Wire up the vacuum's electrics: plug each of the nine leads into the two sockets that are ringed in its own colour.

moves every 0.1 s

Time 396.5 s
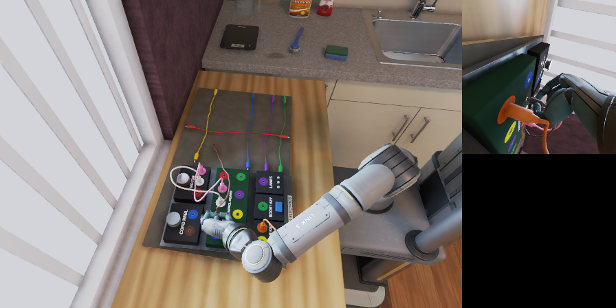C552 R490664329504556583400496508002t512528591i516546593m505538553e579614328

R501501500t504520488i504481485
R501501499t505523485i505478481
R501502499t505523484i505477480
R501504500
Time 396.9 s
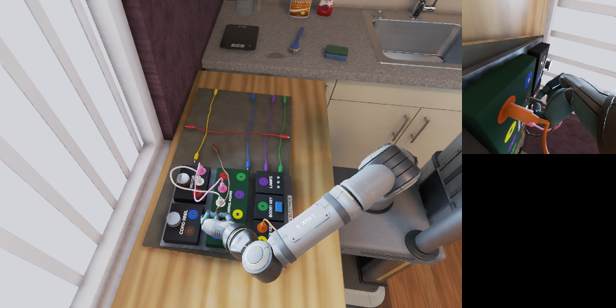C552 R490664328504556583400496508002t512528591i516547593m505538553e579614328

R501505501
R502506501
R502507501
R502508501
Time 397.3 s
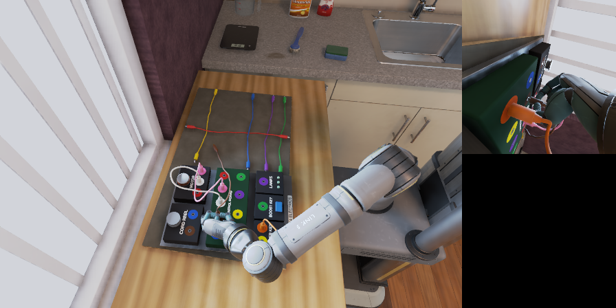C552 R491664329504556583400495508001t512529591i515547593m505538553e579614328

R501508501
R501508501
R501508501
R501508501
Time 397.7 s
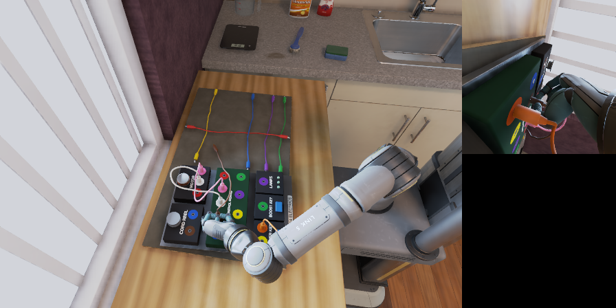C552 R491666329504556583400495508001t511529590i515547593m505538553e579614328

R501509501
R501510501
hold
hold
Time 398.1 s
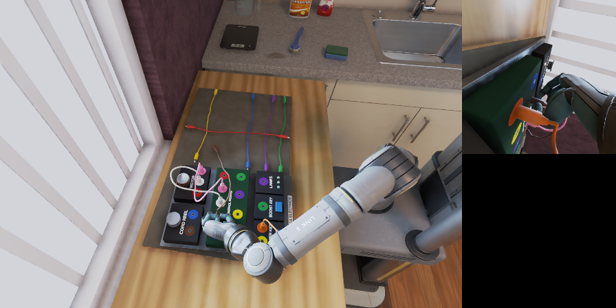C552 R491666328504556582400495508001t510530590i515548594m505538553e579614328

hold
R500504501t506517490i505481486
R500499501t502506497i501492496
Rt500499500i500501500
R500498501t500498500
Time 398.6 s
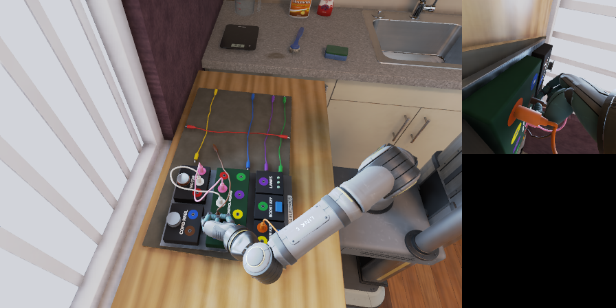C552 R491666328504556582400496508002t510529590i515548594m505538553e579614328

R500496500t500498500i500502500
R500492500t500497500i500502500
R500488499t500495500i499507499m500499501
R500484498t502494500i499508498m500499504
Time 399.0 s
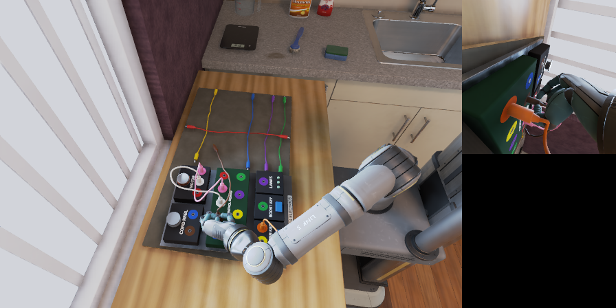C552 R491663328504556582400496508008t510525590i515553593m505538553e580614328

R500482497t503497500i499505498m500500505
R500482497i500502499m500500505
R500485498t502500501m500500505
R500489499i500499500m500499504
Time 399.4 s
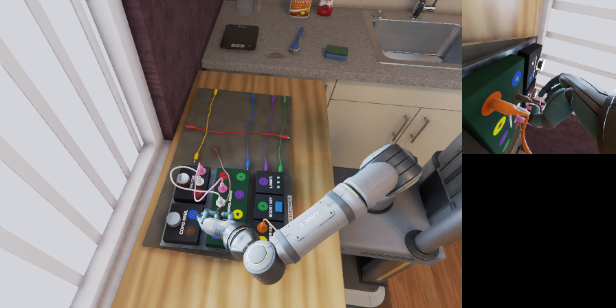C552 R491658326504556582400496508012t513523590i514556592m505537560e580613328

R500493500m500499503
Rt501500500
Rm500500501
hold
hold
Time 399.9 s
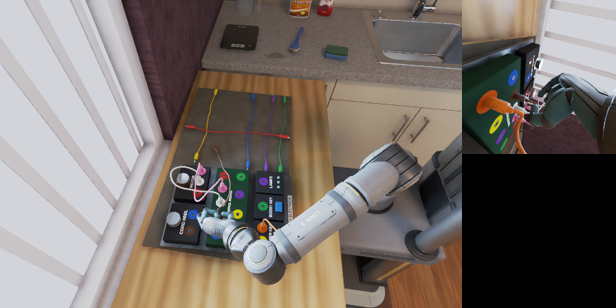C552 R491657326504556583400496508011t514523591i514556592m505537562e580613329

R499491492
R499480484
R499461481498498500500
R499447487496497499500
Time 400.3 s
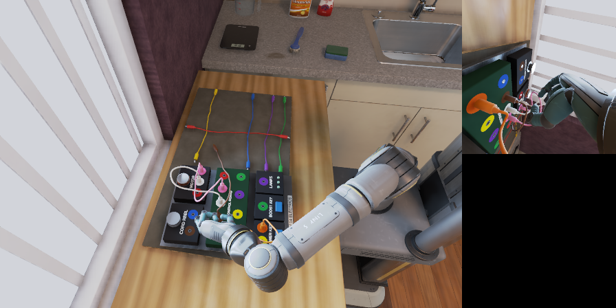C552 R490649321504557582400496507011t514523591i514556592m505537562e579614327

R500436501493495498500
R500436517490493497500
R500448537488491497500
R500465555485489497500
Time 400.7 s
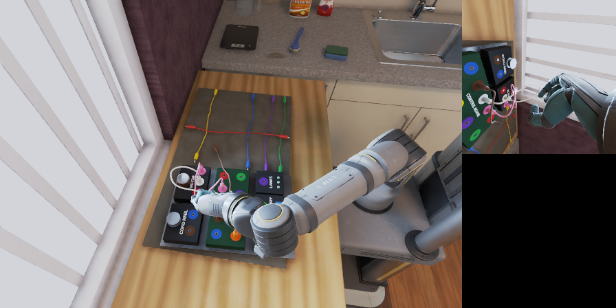C552 R490632325500564576400499501011t514523591i514556592m505537562e582608334

R500480567484488497500
R501490573484488497500
R501495574484489497500
R500497574484489497500
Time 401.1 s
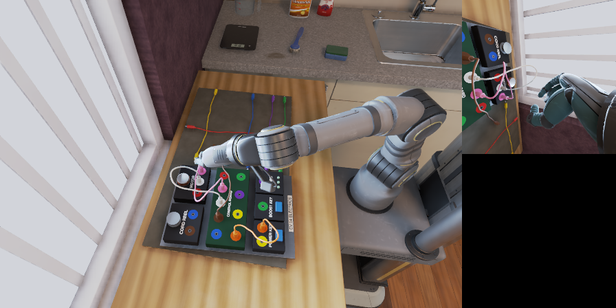C552 R490627350493579561401502486011t514523591i514556592m505537562e592597351

R500501574484488496500
R499507573484488496500
R498519568485489497500
R496532560486490498500
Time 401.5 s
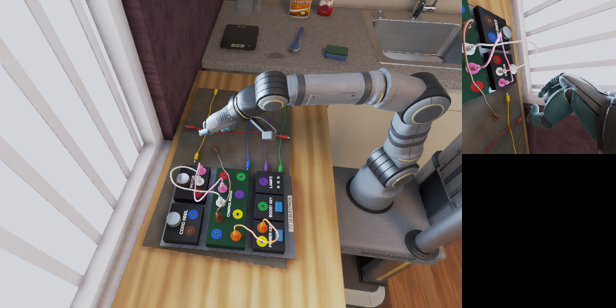C552 R490630370490588547404503474011t514523591i514556592m505537562e597594360

R495547549488492498500
R494556538490493498500
R495558528492494498500
R495553521494495499500
